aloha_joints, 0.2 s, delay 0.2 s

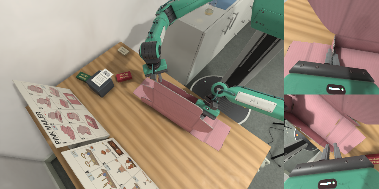R joints 42 44 -39 92 69 -102 -20, 588 -319 125, -9 17 -98, 78 -60 -18, 15. L joints 60 11 -97 89 11 -80 97, 626 -37 37, 74 5 -68, 7 -100 0, 2. Torso joints 708. Base. Camera 952 -47 770, -33 -37 -87, -68 73 -6
[1.043, 0.197, -1.696, 1.557, 0.197, -1.388, 1.698, 0.02, 0.734, 0.767, -0.676, 1.614, 1.203, -1.785, -0.343, 0.13, 0.708, 0.000, 0.000, 0.000]

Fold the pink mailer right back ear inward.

[1.032, 0.191, -1.707, 1.538, 0.180, -1.375, 1.710, 0.00, 0.765, 0.740, -0.543, 1.351, 1.259, -1.754, -0.028, 0.10, 0.708, 0.000, 0.000, 0.000]
